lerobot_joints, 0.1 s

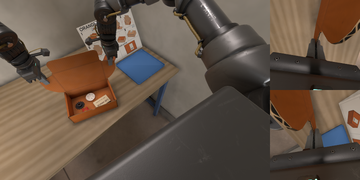R joints 107 19 -126 82 -56 18 -108, 620 -200 205, 7 8 -99, 99 -13 5, 3. L joints 103 3 -128 59 -56 30 -125, 665 112 204, 4 -9 -99, -99 14 -6, 3. Torso joints 804. Base. Camera 112 -38 689, 49 -30 -82, -53 -85 0
{"right_j1.pos": 106.7, "right_j2.pos": 19.4, "right_j3.pos": -125.9, "right_j4.pos": 81.7, "right_j5.pos": -56.1, "right_j6.pos": 18.4, "right_j7.pos": -108.5, "right_grip.pos": 2, "left_j1.pos": 103.0, "left_j2.pos": 3.0, "left_j3.pos": -128.5, "left_j4.pos": 59.4, "left_j5.pos": -55.9, "left_j6.pos": 30.2, "left_j7.pos": -125.4, "left_grip.pos": 2, "t1.pos": 803.7, "forward.pos": 0.0, "left.pos": 0.0, "turn_left.pos": 0.0}

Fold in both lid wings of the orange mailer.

{"right_j1.pos": 106.5, "right_j2.pos": 19.5, "right_j3.pos": -125.5, "right_j4.pos": 82.0, "right_j5.pos": -56.4, "right_j6.pos": 17.9, "right_j7.pos": -106.6, "right_grip.pos": 3, "left_j1.pos": 102.9, "left_j2.pos": 3.5, "left_j3.pos": -127.8, "left_j4.pos": 60.1, "left_j5.pos": -56.3, "left_j6.pos": 29.3, "left_j7.pos": -123.7, "left_grip.pos": 1, "t1.pos": 803.7, "forward.pos": 0.1, "left.pos": 0.0, "turn_left.pos": 0.0}
